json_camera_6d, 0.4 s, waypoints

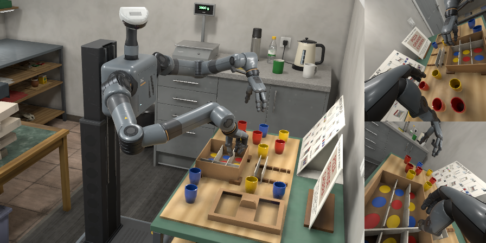R 217 125 1763, -1 90 44, 73 -29 62, 24, tips 17 26 123, 25 67 125, 6 67 124, -13 40 67. L 342 -80 2022, -6 92 38, -44 -36 82, 96, tips 17 13 122, 29 -106 123, 6 -107 125, -13 -40 67. Base. Camera 878, 5 -93 -37
{"right": {"position": [0.217, 0.125, 1.763], "rotation": [-0.684, -0.332, 0.649, 0.729, -0.295, 0.617], "gripper": 0.024, "thumb": [0.017, 0.026, 0.123], "index": [0.025, 0.067, 0.125], "middle": [0.006, 0.067, 0.124], "ring": [-0.013, 0.040, 0.067]}, "left": {"position": [0.342, -0.080, 2.022], "rotation": [-0.896, 0.121, -0.428, -0.441, -0.363, 0.821], "gripper": 0.096, "thumb": [0.017, 0.013, 0.122], "index": [0.029, -0.106, 0.123], "middle": [0.006, -0.107, 0.125], "ring": [-0.013, -0.040, 0.067]}, "base": [0.000, 0.000, 0.000]}

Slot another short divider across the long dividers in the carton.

{"right": {"position": [0.281, 0.128, 1.763], "rotation": [-0.291, -0.386, 0.875, 0.957, -0.110, 0.269], "gripper": 0.024, "thumb": [0.016, 0.026, 0.123], "index": [0.026, 0.067, 0.124], "middle": [0.006, 0.066, 0.125], "ring": [-0.013, 0.040, 0.067]}, "left": {"position": [0.342, -0.080, 2.022], "rotation": [-0.896, 0.120, -0.428, -0.441, -0.363, 0.821], "gripper": 0.096, "thumb": [0.017, 0.013, 0.122], "index": [0.029, -0.106, 0.123], "middle": [0.006, -0.107, 0.125], "ring": [-0.013, -0.040, 0.067]}, "base": [0.000, 0.000, 0.000]}
